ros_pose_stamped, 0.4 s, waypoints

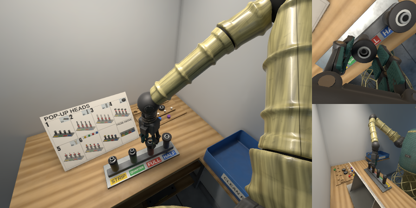R 521 -163 155, 0 0 -100, -82 -58 0, 50. Base. Camera 130 -33 712, 72 -30 -63, -38 -93 0
pose: {position: {x: 0.5213, y: -0.1627, z: 0.1553}, orientation: {x: -0.888, y: 0.460, z: 0.002, w: 0.000}}
gripper: {position: 0.0501}
base: {forward: 0.0000, left: 0.0000, turn_left: 0.000}

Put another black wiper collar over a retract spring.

pose: {position: {x: 0.5216, y: -0.1626, z: 0.1478}, orientation: {x: -0.888, y: 0.460, z: 0.002, w: 0.001}}
gripper: {position: 0.0398}
base: {forward: -0.0001, left: 0.0000, turn_left: 0.000}
